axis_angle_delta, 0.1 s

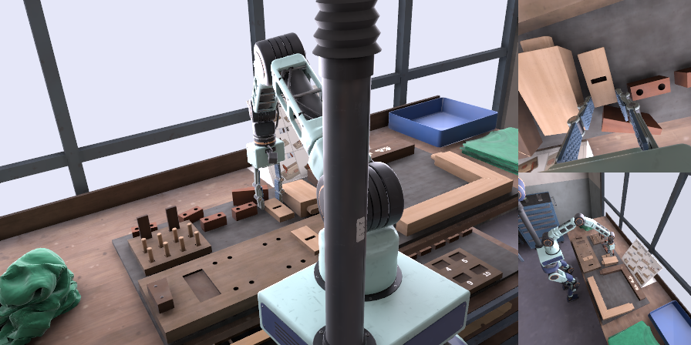R 601 -209 40, -1 -1 -100, 10 100 -1, 49. Base. Camera -449 490 731, 76 -49 -43, -56 -82 -7

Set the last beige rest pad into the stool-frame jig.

position: 0.1 0.0 1.6; rotation: -0.15 -0.89 -0.44 0.1; gripper: 3.7
base: 0.0 0.0 0.0
